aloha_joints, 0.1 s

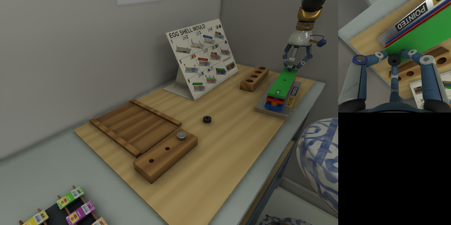R joints 34 43 -26 86 22 56 -99, 389 -411 109, 0 0 -100, 84 54 0, 37, tips 0 -26 146, 23 14 147, -22 13 146. Torso joints 550. Base. Camera 203 545 425, 60 -58 -55, -72 -69 -5
[0.593, 0.750, -0.459, 1.507, 0.380, 0.975, -1.734, 0.26, 0.000, -0.026, 0.146, 0.023, 0.014, 0.147, -0.022, 0.013, 0.146, 0.550, 0.000, 0.000, 0.000]

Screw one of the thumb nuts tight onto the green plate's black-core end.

[0.668, 0.730, -0.343, 1.504, 0.282, 0.959, -2.120, 0.26, 0.000, -0.026, 0.146, 0.023, 0.014, 0.147, -0.022, 0.013, 0.146, 0.550, 0.000, 0.000, 0.000]
